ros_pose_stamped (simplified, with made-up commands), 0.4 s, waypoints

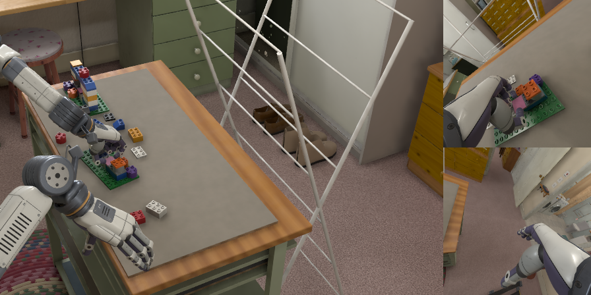R 615 -107 295, 0 0 -100, 100 0 0, 96, tips 15 -12 123, 21 106 124, 4 106 125, -13 107 122, -28 104 102. L 450 475 39, 0 0 -100, -74 -67 0, 14, tips 18 -27 109, 17 -68 110, 7 -44 75, -10 -40 66, -22 -39 60. Base. Camera 855 -947 1214, -5 79 -61, 100 9 4
right_pose: {position: {x: 0.6153, y: -0.1073, z: 0.2946}, orientation: {x: -0.707, y: -0.707, z: 0.000, w: 0.000}}
right_gripper: {position: 0.0960}
right_thumb: {thumb_x: 0.0150, thumb_y: -0.0120, thumb_z: 0.1231}
right_index: {index_x: 0.0211, index_y: 0.1056, index_z: 0.1242}
right_middle: {middle_x: 0.0040, middle_y: 0.1063, middle_z: 0.1253}
right_ring: {ring_x: -0.0125, ring_y: 0.1067, ring_z: 0.1216}
right_little: {little_x: -0.0281, little_y: 0.1044, little_z: 0.1022}
left_pose: {position: {x: 0.4502, y: 0.4751, z: 0.0395}, orientation: {x: -0.914, y: 0.405, z: 0.000, w: 0.001}}
left_gripper: {position: 0.0138}
left_thumb: {thumb_x: 0.0182, thumb_y: -0.0269, thumb_z: 0.1089}
left_index: {index_x: 0.0168, index_y: -0.0678, index_z: 0.1099}
left_middle: {middle_x: 0.0066, middle_y: -0.0437, middle_z: 0.0746}
left_ring: {ring_x: -0.0099, ring_y: -0.0404, ring_z: 0.0658}
left_little: {little_x: -0.0215, little_y: -0.0390, little_z: 0.0595}
base: {forward: 0.0000, left: 0.0000, turn_left: 0.000}

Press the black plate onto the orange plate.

right_pose: {position: {x: 0.6155, y: -0.1068, z: 0.2948}, orientation: {x: -0.707, y: -0.707, z: 0.000, w: 0.000}}
left_pose: {position: {x: 0.4415, y: 0.5138, z: 0.0703}, orientation: {x: -0.908, y: 0.419, z: 0.016, w: 0.007}}
left_gripper: {position: 0.0209}
left_thumb: {thumb_x: 0.0162, thumb_y: -0.0181, thumb_z: 0.1076}
left_index: {index_x: 0.0165, index_y: -0.0752, index_z: 0.1070}
left_ring: {ring_x: -0.0099, ring_y: -0.0403, ring_z: 0.0650}
left_little: {little_x: -0.0213, little_y: -0.0390, little_z: 0.0596}
